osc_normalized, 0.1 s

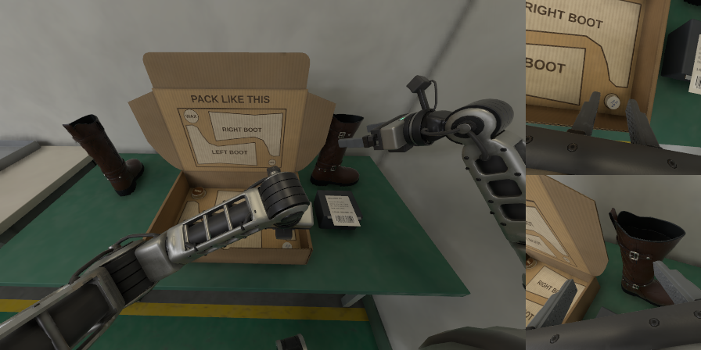R 480 -355 290, 81 25 -53, 35 -93 9, 106. L 352 -120 132, 33 -17 -93, -28 -96 8, 37. Base. Head -12 42. Camera 122 -17 525, 73 -15 -67, -21 -98 0

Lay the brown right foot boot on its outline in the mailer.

[0.031, -0.094, -0.081, 0.019, -0.019, 0.094, -0.93, 0.056, 0.096, 0.081, -0.071, -0.033, -0.020, 0.33, 0.000, 0.000, 0.000, 0.000, 0.000]
